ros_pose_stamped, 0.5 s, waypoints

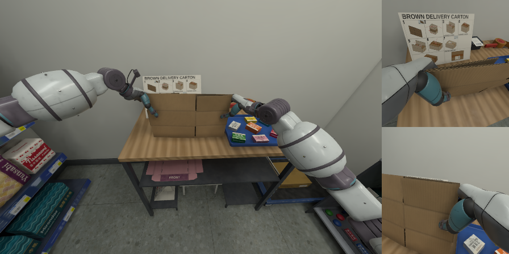R 811 -212 175, 37 53 -76, 90 -1 44, 20, tips 23 35 154, 29 75 154, 6 76 154. L 822 149 174, -24 -53 -82, -96 1 28, 18, tips 21 -40 153, 30 -77 155, 5 -80 155. Base. Camera 224 -5 537, 79 -4 -61, -6 -100 0
right_pose: {position: {x: 0.8111, y: -0.2117, z: 0.1749}, orientation: {x: -0.622, y: -0.704, z: -0.341, w: 0.036}}
right_gripper: {position: 0.0204}
right_thumb: {thumb_x: 0.0229, thumb_y: 0.0346, thumb_z: 0.1541}
right_index: {index_x: 0.0294, index_y: 0.0751, index_z: 0.1542}
right_middle: {middle_x: 0.0061, middle_y: 0.0756, middle_z: 0.1541}
left_pose: {position: {x: 0.8224, y: 0.1488, z: 0.1742}, orientation: {x: 0.698, y: -0.649, z: 0.095, w: 0.289}}
left_gripper: {position: 0.0179}
left_thumb: {thumb_x: 0.0212, thumb_y: -0.0401, thumb_z: 0.1531}
left_index: {index_x: 0.0302, index_y: -0.0769, index_z: 0.1552}
left_middle: {middle_x: 0.0055, middle_y: -0.0799, middle_z: 0.1553}
base: {forward: 0.0000, left: 0.0000, turn_left: 0.000}

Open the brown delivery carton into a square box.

right_pose: {position: {x: 0.8128, y: -0.2116, z: 0.1752}, orientation: {x: -0.587, y: -0.704, z: -0.394, w: -0.062}}
right_gripper: {position: 0.0095}
right_thumb: {thumb_x: 0.0224, thumb_y: 0.0466, thumb_z: 0.1511}
right_index: {index_x: 0.0294, index_y: 0.0713, index_z: 0.1537}
right_middle: {middle_x: 0.0061, middle_y: 0.0735, middle_z: 0.1531}
left_pose: {position: {x: 0.8215, y: 0.1497, z: 0.1748}, orientation: {x: 0.703, y: -0.624, z: 0.006, w: 0.341}}
left_gripper: {position: 0.0041}
left_thumb: {thumb_x: 0.0219, thumb_y: -0.0462, thumb_z: 0.1515}
left_index: {index_x: 0.0294, index_y: -0.0702, index_z: 0.1531}
left_middle: {middle_x: 0.0055, middle_y: -0.0749, middle_z: 0.1533}
base: {forward: 0.0000, left: -0.0002, turn_left: 0.000}
